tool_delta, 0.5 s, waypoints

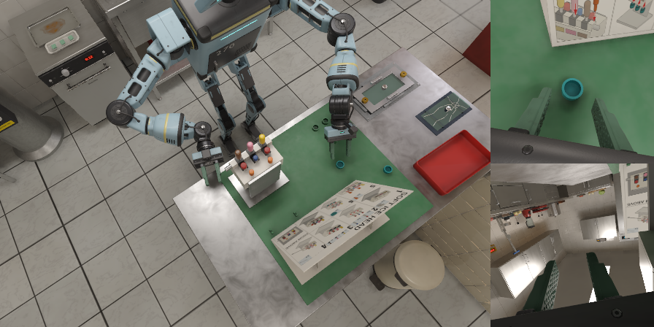R -182 1038 354, 25 1 -97, 97 0 25, 37. L 315 1122 484, 10 75 -65, -99 0 -15, 52. Base. Camera 1180, -6 93 38, 100 6 0

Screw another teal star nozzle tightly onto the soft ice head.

R500500501 L501501537500501500500 B500500500
